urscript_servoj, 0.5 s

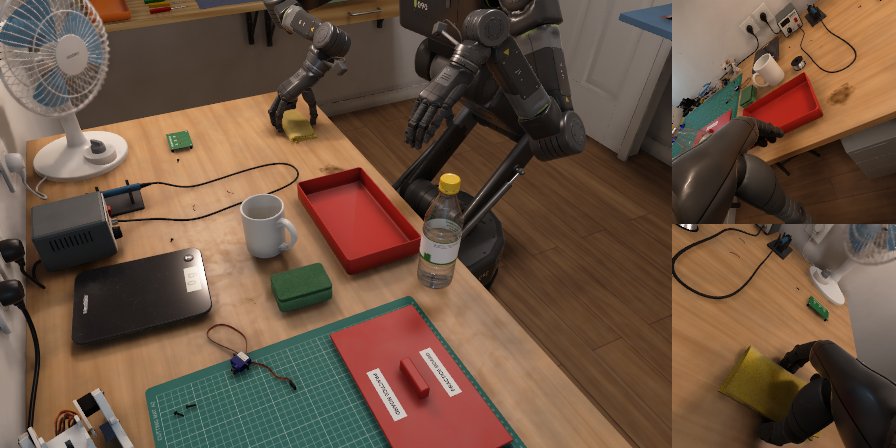R joints 71 30 -85 115 28 -97 96, 472 -87 14, 2 -1 -100, 96 -27 2, 76, tips 15 1 124, 24 92 126, 6 92 125, -10 40 66, -21 39 60. L joints 20 38 5 144 40 -112 29, 373 283 125, 0 0 -100, -100 0 0, 96, tips 15 12 123, 21 -106 124, 4 -106 125, -13 -107 122, -28 -104 102. Torso joints 210. Base. Camera 1117 942 677, -46 -62 -64, -80 60 0
servoj([1.2415, 0.5304, -1.4855, 2.0062, 0.4942, -1.6871, 1.6733]) # right
rq_move(53) # right
set_thumb([0.015, 0.001, 0.124]) # right
set_index([0.024, 0.092, 0.126]) # right
set_middle([0.006, 0.092, 0.125]) # right
set_ring([-0.010, 0.040, 0.066]) # right
set_little([-0.021, 0.039, 0.060]) # right
servoj([0.3498, 0.6673, 0.0926, 2.5099, 0.7028, -1.9499, 0.5141]) # left
rq_move(0) # left
set_thumb([0.015, 0.012, 0.123]) # left
set_index([0.021, -0.106, 0.124]) # left
set_middle([0.004, -0.106, 0.125]) # left
set_ring([-0.013, -0.107, 0.122]) # left
set_little([-0.028, -0.104, 0.102]) # left
set_torso([0.210])
set_base([0.000, 0.000, 0.0000])

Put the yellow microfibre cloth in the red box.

servoj([1.2423, 0.5323, -1.4847, 2.0049, 0.4949, -1.6847, 1.6708]) # right
rq_move(162) # right
set_thumb([0.015, 0.022, 0.124]) # right
set_index([0.024, 0.070, 0.126]) # right
set_middle([0.006, 0.068, 0.125]) # right
set_little([-0.021, 0.040, 0.059]) # right
